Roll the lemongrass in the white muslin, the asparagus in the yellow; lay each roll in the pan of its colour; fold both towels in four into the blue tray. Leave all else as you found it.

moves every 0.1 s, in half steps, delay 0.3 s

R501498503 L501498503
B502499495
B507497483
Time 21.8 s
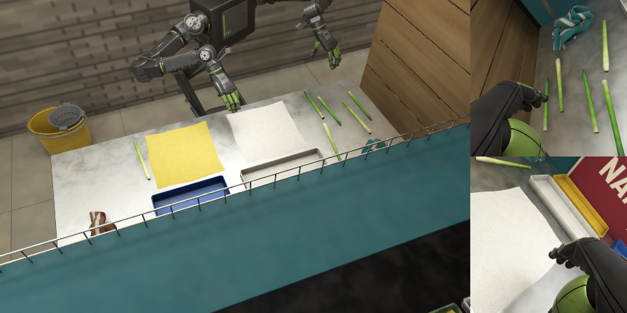C550 R484789571500600500566500425096t515488623i521606624m504606625r487607622l472604602e394764596 L589776618500600500434500575096t515512623i521394624m504394625r487393622l472396602e599746707

B514494467
B521490451
B527488440
B529486434
B529486432
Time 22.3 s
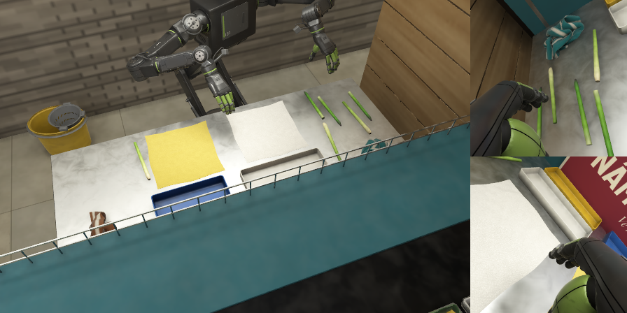C550 R476789567500600500561499420096t515488623i521606624m504606625r487607622l472604602e390764597 L584775607500600499439501580096t515512623i521394624m504394625r487393622l472396602e600746698

B528486434
B526488439
R499496506 B521490451
B515493465
B507497483
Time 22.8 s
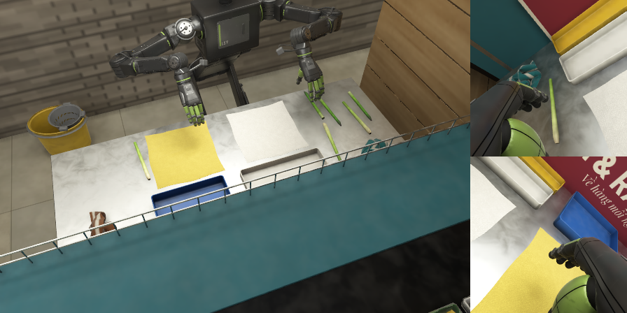C550 R446789554500600500539500408096t515488623i521606624m504606625r487607622l472604602e371764605 L561776566500600500461500592096t515512623i521394624m504394625r487393622l472396602e599746652

hold
hold
hold
hold
hold
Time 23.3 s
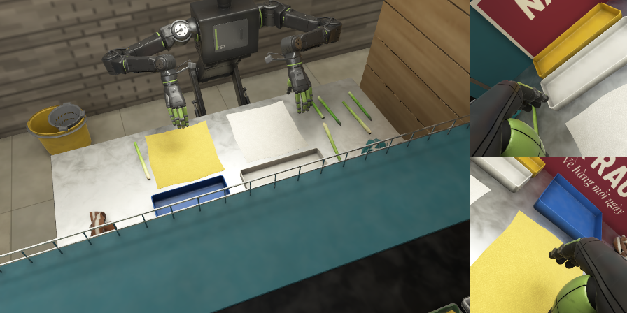C550 R435789552500600500531500405096t515488623i521606624m504606625r487607622l472604602e362763610 L550775554500600500469500595096t515512623i521394624m504394625r487393622l472396602e595746632

hold
hold
hold
hold
R499498502t500501500i500499500m500499500r500499500l500499500 Lt500499500i500501500m500501500r500501500l500501500
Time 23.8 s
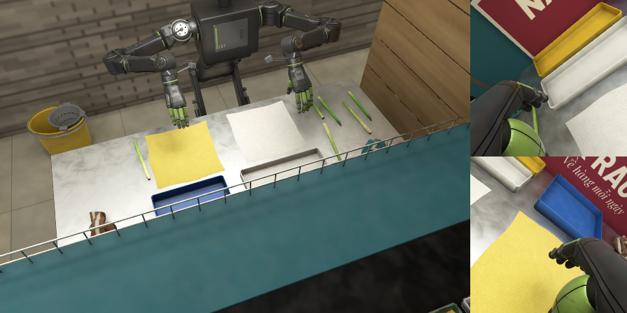C550 R435790551500600500531500405096t515488623i521606624m504606625r487607622l472604602e363764610 L550776554500600500469500595096t515512623i521394624m504394625r487393622l472396602e595746632

R493500496500506500500t500504501i500498501 L507502499500494500500t500496501i500502501
R487502491500514500500t500503501i500497501m500497500r500497500l500498501 L515508497500486500500t500497501i500503501m500503500r500504500l500502501
R481504485500520500500i500498501m500497500 L522512496500480500500m500503500r500503500
R476504481500526500500t500503501i500496501m500495500r500495500l500498501 L529514497500476500500t500497501i500504501m500505500r500505500l500502501
R472506476500530500500t500506501m500499500l500497502 L534516495500472500500t500494501m500501500l500503502
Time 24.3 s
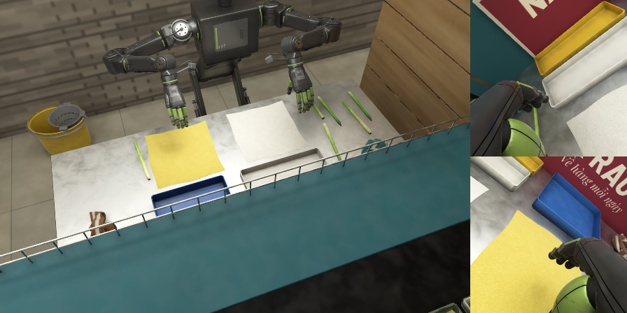C550 R434790550500600500527500404096t515491624i521604625m504605625r488605622l472603603e363764610 L552776553500600500464500593096t515509624i521396625m504395625r488395622l472397603e594746632

R468506474499532502500t500514503i500494502m500498501r500495500l500496502 L536518492500468500500t500486503i500506502m500502501r500505500l500504502
R466506473499534502500t500503500i500497500m500495500l501500500 L536520492500468500500t500497500i500504500m500505500l501500500
R465506473499534502500t500504501i500497501m500497500r500496500l500497502 L536520492498468499500t500498500i500502500m500502500r500504500l500503502
R465506473500534500500t500496498i500500498m500497499r500496500l500501500 L536520492498466499500t500489501i500505501m500504500
R466506473500534500500t500503499i500494499m500495500r500495500l500494503 L536518492500466500500t500501499i500501499m500505500r500505500l500504502
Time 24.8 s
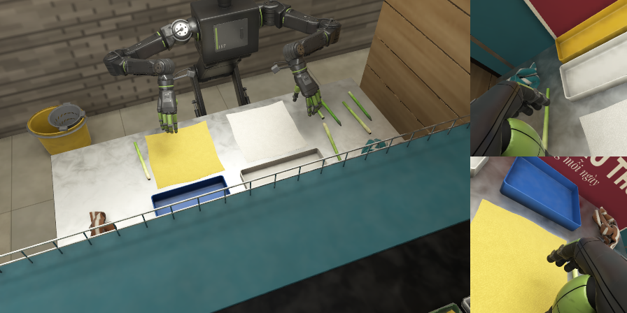C550 R426792544500600500503500400084t515500626i521598627m504601626r488599622l472599605e363765609 L559781551500600500443500582084t515500626i521402627m504399626r488402622l472401605e594747631

R466506473499536502500r500495500l500498501 L538518493500468500500i500504499m500504500r500505500l500501501
R466506473499534502500t500505499m500495500r500495500l500496502 L537518494500468500500t500501498i500505499m500505500r500505500l501506502
R466506473497534501500t500501499i500496500m500495500r500496500l500496502 L537520494500468500500t500495499i500502499m500505500r500505500l500504502
R465508473499534502500t500502500m500495500r500495500 L538520493500468500500t500493500i500503500m500505500r500505500l500506502
R466508473500534500500t500504500i500496500m500495500r500496500l500496501 L536518492498468499500t500497500i500503500m500505500r500505500l499503500
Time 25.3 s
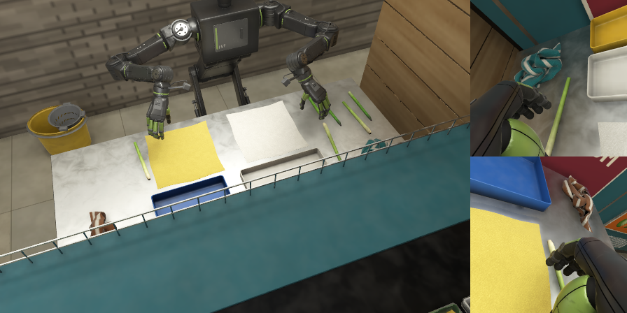C550 R417794536500600500470500405075t515503625i521591626m504593625r488591622l472596607e366768606 L569787548500600500421500561077t515499625i521408626m504406626r488408622l472405607e592749629

R467506472500534500500i500496500m500495500r500495500l500493501 L536518492499466497500t500497500i500505500m500505500r500505500l500503500
R466506473499534502500t500504500i500496500m500495500r500496500l500493501 L536520492500466500500t500497500m500505500r500504500l500500499
R466508473499534502500t500504500i500496500m500495500r500495500l500494500 L536522492500468500500t500497500i500504500m500505500r500505500l499503499
R466510473500534500500t500504500i500496500m500495500r500495500l500496500 L538522493500468500500t500497500i500505500m500505500r500504500l499502498
R468512474500534500500t500504500i500495500m500495500r500495500l500496500e517498480 L535524493500468500500t500491500m500505500r500505500l499501499
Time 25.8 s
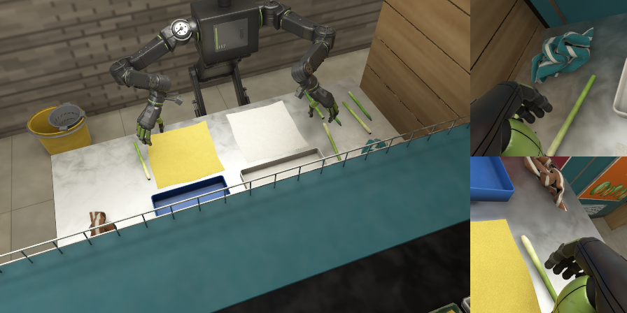C550 R407797528500600500442500419063t515508625i521585626m504585625r488584622l472586609e370771602 L579792545500600500406500534063t515492625i521415626m504414626r488416622l473417611e588751625

R468514474499534502500t500504500i500495500m500495500r500496500l500496500e515490481 L535528493500466500500t500496500i500505500m500505500r500505500l500490499
R469518477499534502500t500504500i500495500m500495500r500495500l500495500e515490481 L533532493498468499500t500496500i500505500m500506500r500505500
R474530480500532500500t500504500i500494500m500495500e516498481 L530542495498470499500t500496500i500505500m500505500
R480536483498528499500t500504500i500495500m500495500r500496500l500497500e515500485 L524546497500474500500i500505500m500504500r500503500
R486540488497522501500t500504500m500497500 L516544499501480498500t500495500i500504500
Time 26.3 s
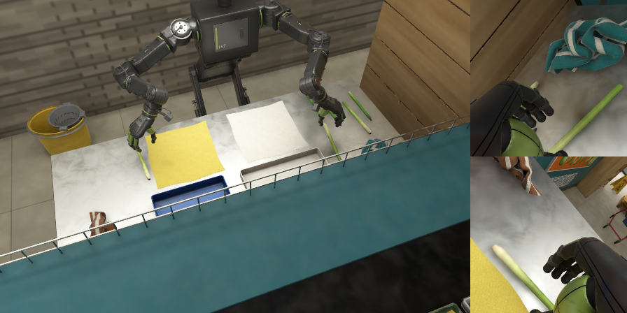C550 R398801520500600500419500442049t515514625i521578626m504577625r488577622l472579609e374772597 L588800543499600500400499503048t515485625i521421626m504422626r488424622l472412610e582754620

R492536494499516502500t500505500 L511536501499486497500t500493498i500505499m500503499
R498522499t500506499i500496499m500498499 L507522504498492499500t501485497i500508499m500505499
R501504503500502500500t500511498i500494499m500497499 Lt499500500i500499500m499500500l500515500
Rt500501500i500501500m500501500 Lt499505501i500497500m500498500
Rt500497501m500502501
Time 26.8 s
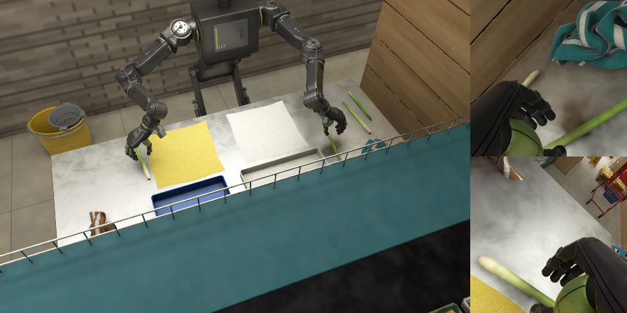C550 R393811516500600500408500460037t515520625i521572626m504572625r488572622l472575609e378772593 L593811541500600500401500484032t516476624i521429625m504429625r488427622l473411609e574760615

Li500499500
hold
R503496504 L501496503
R503494504
hold
hold
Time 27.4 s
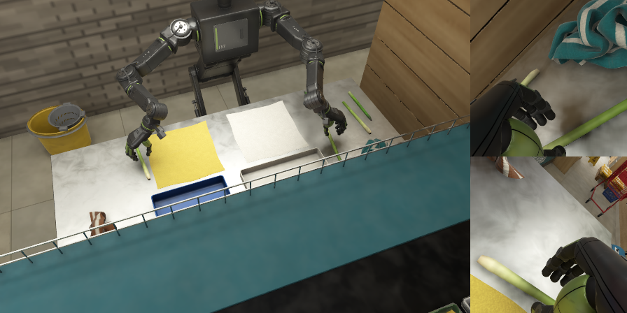C550 R393811516500600500408500460036t515522625i521572625m504572626r488572622l472575609e378773593 L593811541500600500401500484036t515478624i521428625m504428625r488427622l473426609e574760615

hold
R501502503 L501502503
R499508502 L500508504
R497516501 L500516504
R496520503 L503522504502502501500
R497522501 L503524504
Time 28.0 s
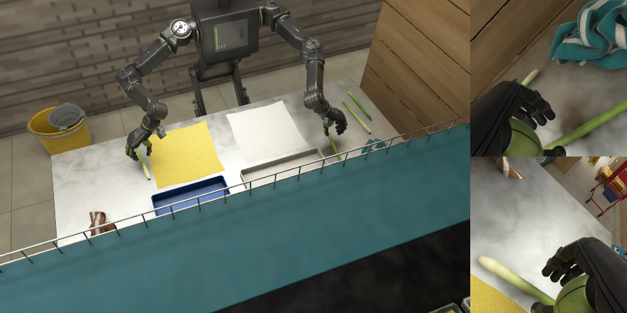C550 R393811517500600500408500460036t515522625i521572625m504572626r488572622l472575609e378773593 L593811541500600500401500484036t515478624i521428625m504428625r488427622l473426609e574760615

R496522500 L502524505
R497518501 L502518505
R499512502 L503512504
hold
hold
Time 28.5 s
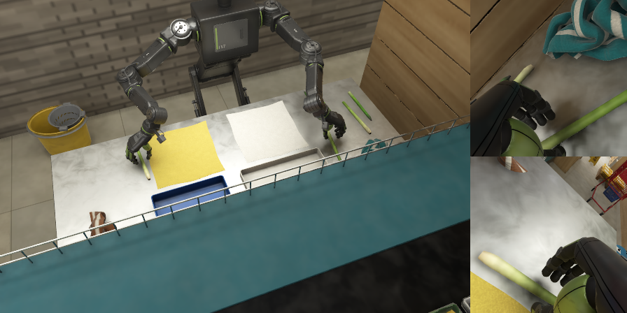C550 R392818516500600500408500460036t515522625i521572625m504572626r488572622l472575609e378775594 L593818542500600501401500485036t515478624i521428625m504428625r488427622l473426609e573763615

hold
L500500504
R501498503
L501500503
R501500503 L501500503
hold
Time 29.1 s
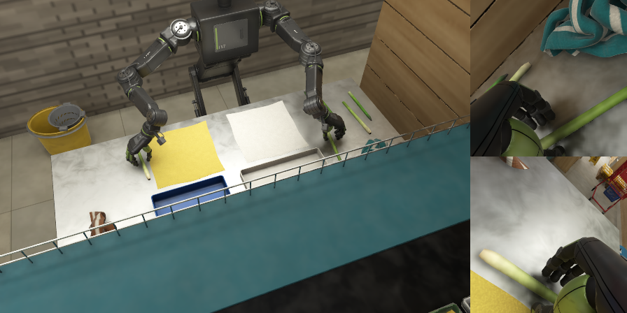C550 R392819516500600500408500460036t515522625i521572625m504572626r488572622l472575609e378775594 L593819542500600500401500485036t515478624i521428625m504428625r488427622l473426609e573764615

R501500503 L501500503
L503500504
R501500503
L500500504
hold
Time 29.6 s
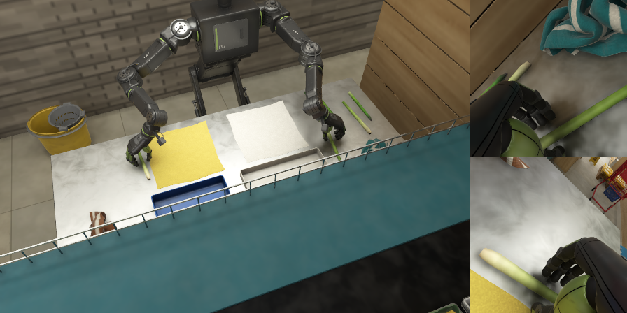C550 R392820516500600500408500460036t515522625i521572625m504572626r488572622l472575609e378775594 L593820542500600500401500485036t515478624i521428625m504428625r488427622l473426609e573764615

R501500503 L501500503
L501500503
L501500503
L501500503
R501498503t499500500
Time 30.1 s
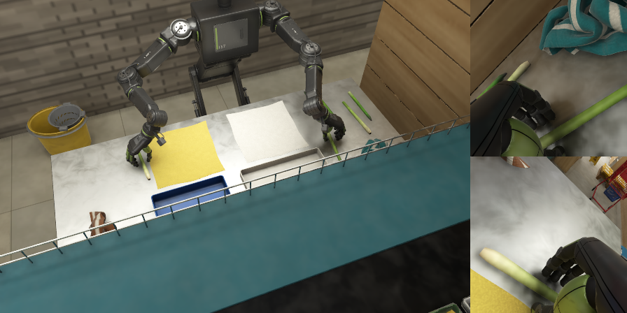C550 R392820516500600500408500460036t515522625i521572625m504572626r488572622l472575609e378775594 L593820542500600500401500485036t515478624i521428625m504428625r488427622l473426609e573764615

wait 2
Rt500506500i500495500m500495500r500495500l500495500 Lt500495500i500504500m500504500r500505500l500505500
hold
Ri500495500m500494500r500495500l501495500 Li500504500m500504500r500505500l500505500
Rt500505500i500495500m500494500r500495500l501495500 Lt500496500i500504500m500504500r500505500l500505500
Rt500505500i500495500m500494500r500495500l500495500 Lt500496500i500504500m500504500r500505500l500505500
Rt500505500i500495500m500494500r500495500l500495500 Lt500496500i500504500m500504500r500505500l500505500
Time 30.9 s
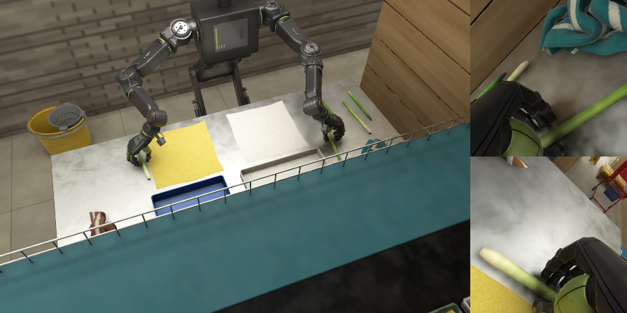C550 R392820516500600500408500460027t515526625i521568625m504568626r488568622l472571609e378775594 L593820542500600500401500485029t515475624i521431625m504431625r488432622l473430609e573765615

Rt500505500i500495500m500494500r500495500l500495500 Lt500495500i500504500m500504500r500505500l500505500
Rt500501500i500495500m500499500r500495500l500494500 Lt500495500i500504500m500504500r500505500l500505500
Rt500502499i500499499m500498499r500493500l500493500 Lt500495500i500504500m500504500r500505500l500505500
Rt501508498i500496499m500496499r500494500l500494500 Li500504500m500504500r500505500l500505500
Rt501511497i500495498m500496498r500498499 Lt500499499i500504500m500504500r500500499l500505500
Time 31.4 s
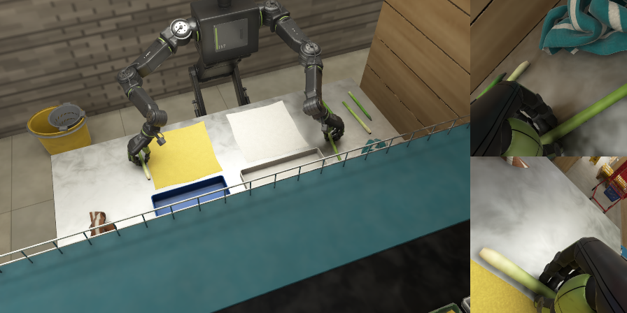C550 R392820516500600500408500460015t515531625i521561626m504560626r488560622l472563609e378775594 L593820542500600500401500485019t515471625i521438625m504437625r488440622l472438609e573765615

Rr500498499 Lt501496499i500501500m499500500r500501499l500501500
Ri500496499m500497499 Lt501490497i500501499m500500499
Rr500499499 Lt501488497i500502499
Lt501490498m500501499
Lt500492498i500504499m500502499
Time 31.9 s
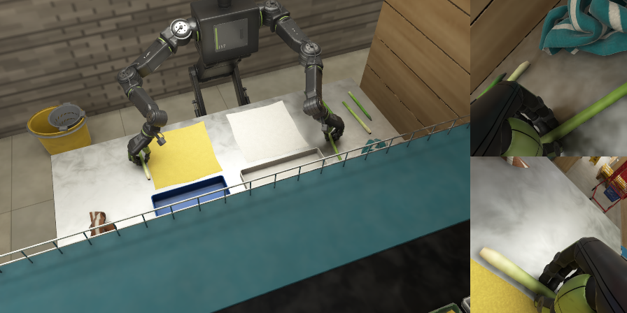C550 R392820516500600500408500460013t515532625i521559625m504559625r487556622l472556609e378775594 L593820542500600500401500485015t515470625i521441625m504440625r488442621l472444609e573764615

hold
hold
R501492503 L501494503
R501486503 L501486503
R502476501 L501476503
R501466503 L500468504
